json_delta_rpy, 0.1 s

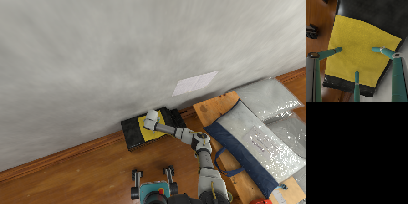R 602 -36 380, 0 0 -100, 100 5 0, 109, tips 0 -61 199, 53 31 199, -53 30 199. Base. Head -6 66. Camera 279 -11 1642, 40 -4 -91, -10 -99 0

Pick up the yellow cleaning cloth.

{"arm": {"position": {"x": -0.3, "y": 0.6, "z": -2.3}}}
